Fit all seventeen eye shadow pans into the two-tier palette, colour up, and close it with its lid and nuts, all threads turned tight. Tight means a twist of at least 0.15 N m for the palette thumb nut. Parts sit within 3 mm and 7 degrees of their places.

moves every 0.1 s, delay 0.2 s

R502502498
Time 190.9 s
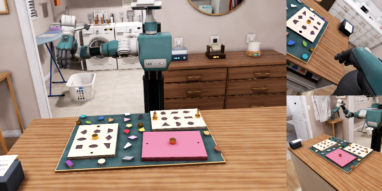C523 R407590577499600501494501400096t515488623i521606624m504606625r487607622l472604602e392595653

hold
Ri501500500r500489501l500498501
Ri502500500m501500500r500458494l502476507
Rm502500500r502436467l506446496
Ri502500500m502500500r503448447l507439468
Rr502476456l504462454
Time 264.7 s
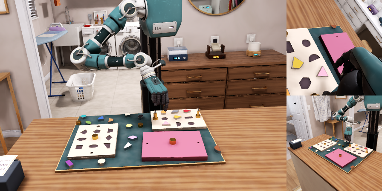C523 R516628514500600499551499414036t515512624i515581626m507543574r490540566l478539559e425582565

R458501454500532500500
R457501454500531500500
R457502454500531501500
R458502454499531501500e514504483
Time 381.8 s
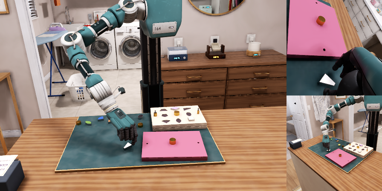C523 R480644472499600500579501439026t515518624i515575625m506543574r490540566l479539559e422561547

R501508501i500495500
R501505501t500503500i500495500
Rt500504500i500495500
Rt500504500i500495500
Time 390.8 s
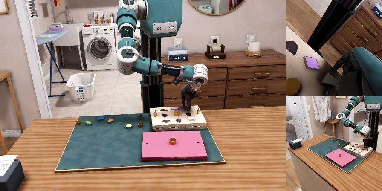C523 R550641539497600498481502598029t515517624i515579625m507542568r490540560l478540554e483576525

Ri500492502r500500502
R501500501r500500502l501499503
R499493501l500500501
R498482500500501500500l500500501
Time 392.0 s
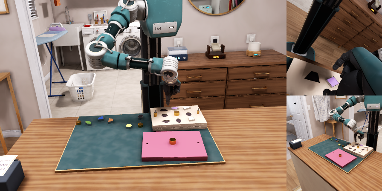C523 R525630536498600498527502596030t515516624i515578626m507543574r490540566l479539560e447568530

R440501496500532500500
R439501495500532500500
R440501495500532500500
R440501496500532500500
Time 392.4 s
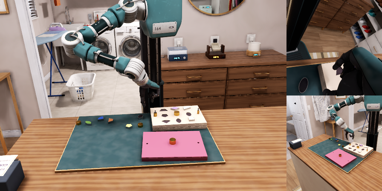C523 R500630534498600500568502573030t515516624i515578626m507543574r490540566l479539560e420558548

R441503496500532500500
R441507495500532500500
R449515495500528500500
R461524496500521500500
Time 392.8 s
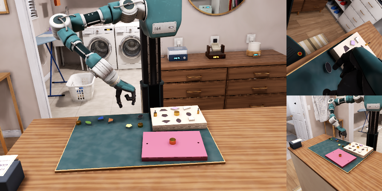C523 R475630531499600500594501534030t515516624i515578626m507543574r490540566l479539560e406540566

R476529497500513500500
R490527499500506500500
R499519500
R501509500
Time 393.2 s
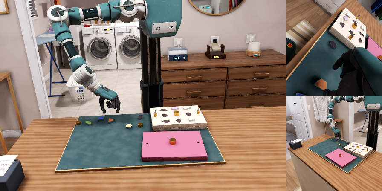C523 R457638529499600501600501503030t515516624i515578626m507543574r490540566l479539560e403533571

hold
hold
hold
hold
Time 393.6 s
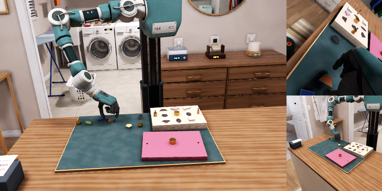C523 R457643529499600501600501501030t515516624i515578626m507543574r490540566l479539560e404536570

hold
R502500499
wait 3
R502505500500501500500t500505500i500494500
R501510500
R501513500i500494500
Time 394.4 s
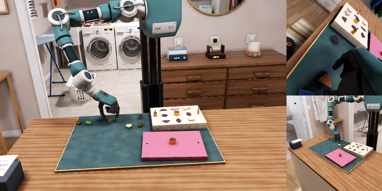C523 R457643529499600501600501502030t515516624i515578626m507543574r490540566l479539560e404536570

R500512500t500504500i500493500
R501509500t500504500i500494500
R501505500t500504500i500493500
Rt500505500i500493500
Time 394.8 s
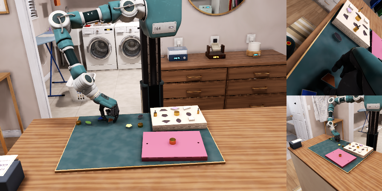C523 R457647529499600501600501501021t515521625i516571626m507543574r490540566l479539560e404539568

Rt500505500i500493500
Rt499505500i500493500
Rt499501499i500496499
Rt500505499i501493498r500500499l500500499
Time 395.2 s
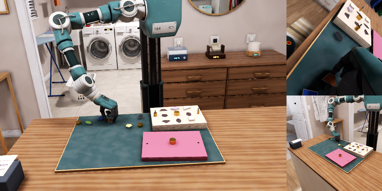C523 R457648529499600501600501501012t515526625i516562626m507543574r490540566l479539560e405540568

Rt501510497i502490496m500500497r500500497l500500497
Rl501500497
R501501500t501511497m500500497r500500497
Rt501510498m500500497r500500497l501501498
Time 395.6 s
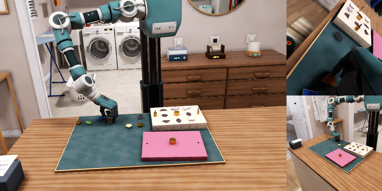C523 R457648529499600501600501501011t515526624i516559626m507543573r490540565l478539558e405540568

Ri501490497m500500497l501500498
Rm500500497r500500497l500500498
Rm500500497r500500497l500500498
R501500500
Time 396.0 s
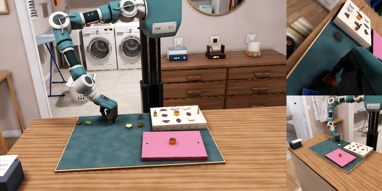C523 R457648529499600501600501501010t515527624i516560625m507544569r490540561l479540555e405540568

R501499500m500500497r500501497l500501498
R501496500
R501495500
R501494500t502510498m500501498r500501499l500501499
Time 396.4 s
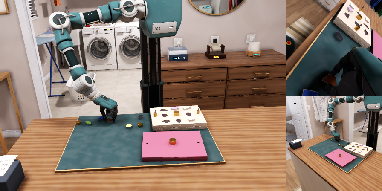C523 R457648529499600501600501501010t515527624i516560625m507544566r490540558l479540553e405540568

R501494500
R501495500
Rt501510498r499501499
hold
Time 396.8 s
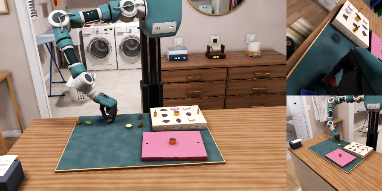C523 R457645529499600501600501501011t516527624i516560626m507545563r490542557l478541552e404538569

hold
R505488501500497500500
R512475502500492500500
R527473503500483500500
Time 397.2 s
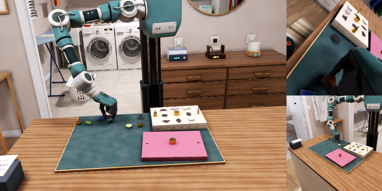C523 R457644529499600501600501501011t516527624i516560626m507545563r490542556l478542551e404537569

R541481505500473501500
R549490506500468501500e510523478
R550496506500466501500
R551500506500465500500
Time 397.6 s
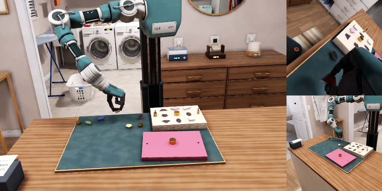C523 R469635531499600500595501530011t516527624i516560626m507545563r490542556l478542551e404537568

R551501507500465500500
R552501507500465500500
R552501508500466501500
R552501508501466501500
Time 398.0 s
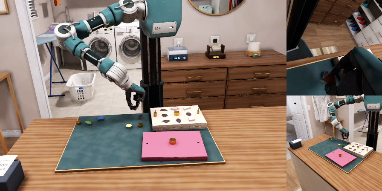C523 R490634534498600499569502572011t516527624i516560626m507545563r490542556l478542551e413552555

R552500508501466501500e552524459
R550501508500466500500e556519462
R545504507500469500500e555515469
R531511506500479500500
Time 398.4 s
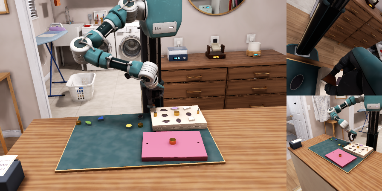C523 R511634537497600499525501597011t516527624i516560626m507545563r490542556l478542551e434566538

R516516504500490500500
R504513503500497500500
hold
hold
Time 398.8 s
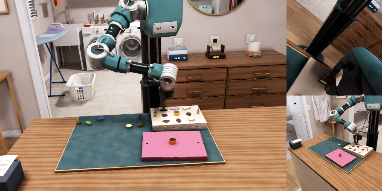C523 R522639539497600499499501600011t516527624i516560626m507545563r490542556l478542551e451572530

hold
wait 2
R501501502
hold
hold
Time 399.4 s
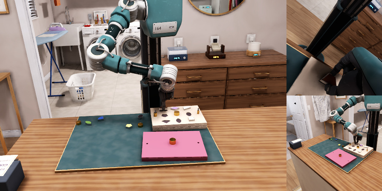C523 R522639539497600499499501600011t516527624i516560626m507545563r490542556l478542551e452572530

hold
R502503502500499501500
R502506502
hold
R500503502
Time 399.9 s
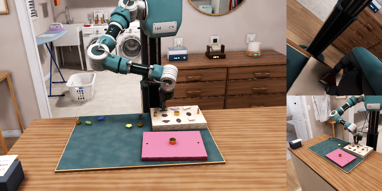C523 R522640539497600499498501600011t516527624i516560626m507545563r490542556l478542551e452572530

R500502501499500500500
R500502500
R502501500
R503501500
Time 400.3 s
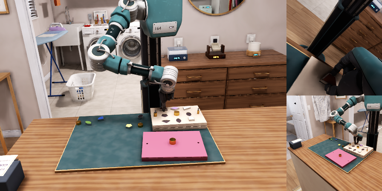C523 R522641539497600498498502600011t516527624i516560626m507545563r490542556l478542551e453573531

R502501501
R501501502
hold
R500501501t499510498i501491498r500501500
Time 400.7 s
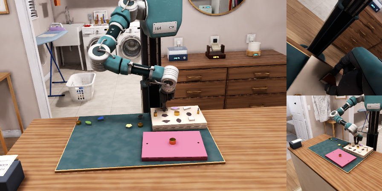C523 R522641539497600498498502600011t516527624i516560626m507545563r490542556l478542551e453573530

hold
hold
hold
Rt501507498i501493498
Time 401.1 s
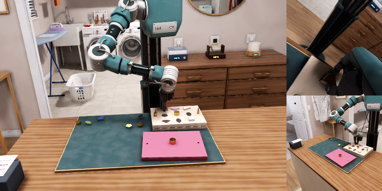C523 R522641539497600498498502600010t515527625i515560626m507545563r490543556l478542551e453573530

Rt500502499i500497499
Rt500499500i500501500
Rt500499500
Rt500498500i500502500
Rt500498500i499503500
Rt500495500i499508500m500500502r500499501l500499501
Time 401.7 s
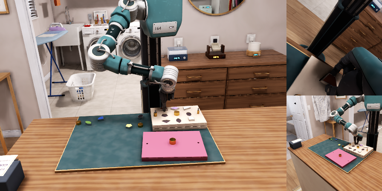C523 R522641539497600498498502600013t514525624i515561626m507545563r490543556l478542551e453573530

Rt500491500i499516499m500499505r500500503l500499504
Rt501489500i500521498m500499504r500498506l500499503
Rt501493500i501519498m499499507r500499503l501498504
Rt500499500i500506500m499500506r500497504l501498503
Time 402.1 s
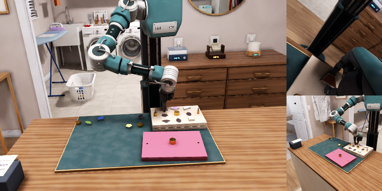C523 R522641539497600498498502600021t514520624i515568626m507544565r490542558l478541553e453573530

Ri500497501m499500506r500498503l501499503
Rt500502500i500494501r500499503
Rr500500502l500500502
R501499501i500498500
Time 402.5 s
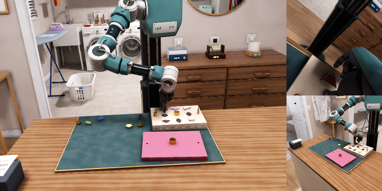C523 R522641539497600498498502600033t515515624i515582625m506543573r490539563l479539557e453573530

R501495501r500501502
R500490501
R500488501
R500489501
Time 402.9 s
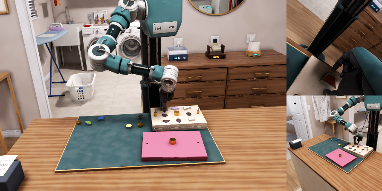C523 R522640539497600498498502600030t515516624i515578625m506543574r490540565l478539559e453573530

R501494501
hold
hold
hold
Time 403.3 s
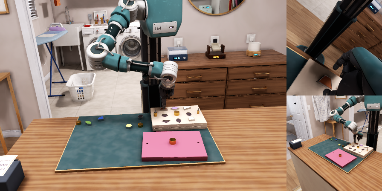C523 R522636539497600498498502600030t515516624i515578625m506543574r490540566l478539559e452571530

R491493500500502500500
R478487498500505500500
R460489495500510500500
R446497494500514500500
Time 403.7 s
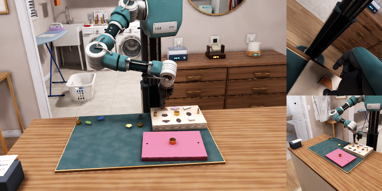C523 R520633539497600498500502600030t515516624i515578625m506543574r490540566l478539559e451570530

R438501493500517499500
R436501493500517499500e448469535
R437501493500517500500e455467535
R438501492500516500500e461465535
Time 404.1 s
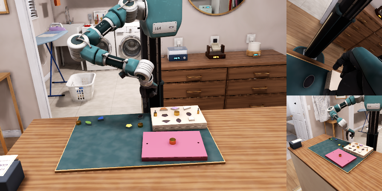C523 R497632535498600499521502598030t515516624i515578625m506543574r490540566l478539559e430562540

R438501492500516500500
R437501492500517500500
R437501493500517500500
R437501493500517500500
